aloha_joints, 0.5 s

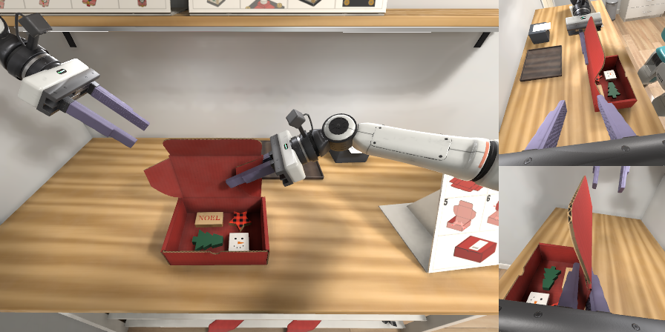R joints 84 37 -94 91 136 -41 -62, 492 41 146, -2 86 -50, 100 1 -2, 10. L joints 87 52 -65 67 122 -97 -66, 533 253 255, -1 -69 -73, -100 0 1, 60. Torso joints 398. Base. Head 0 42. Camera 154 0 494, 74 0 -67, 0 -100 0
[1.525, 0.908, -1.132, 1.171, 2.125, -1.690, -1.156, 0.47, 1.470, 0.651, -1.635, 1.596, 2.381, -0.719, -1.090, 0.08, 0.398, 0.000, 0.000, 0.000, 0.000, 0.732]

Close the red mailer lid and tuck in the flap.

[1.377, 0.935, -1.183, 1.266, 2.081, -1.520, -1.220, 0.47, 1.473, 0.652, -1.635, 1.598, 2.381, -0.720, -1.087, 0.00, 0.397, 0.000, 0.000, 0.000, 0.003, 0.731]
